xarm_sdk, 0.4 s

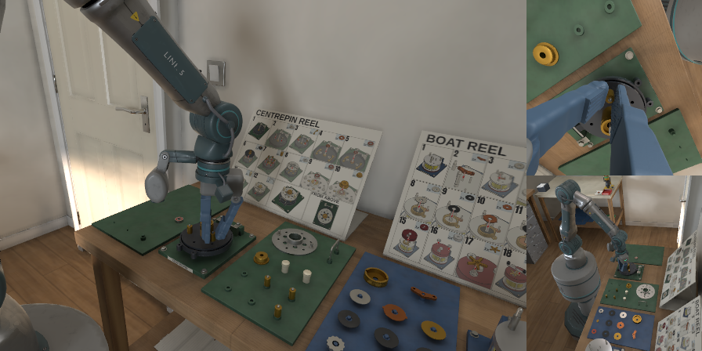R 188 -361 64, 0 4 -100, 22 97 4, 10. Base. Camera -368 -244 431, 86 -35 -37, -35 -93 7
arm.set_servo_cartesian([188.5, -361.2, 63.7, 177.9, -0.5, 167.2])
arm.set_gripper_position(97)
base.move(0.0, 0.0, 0.0)

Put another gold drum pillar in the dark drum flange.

arm.set_servo_cartesian([191.6, -360.8, 62.5, 177.7, 0.0, 167.2])
arm.set_gripper_position(75)
base.move(0.0, 0.1, 0.0)
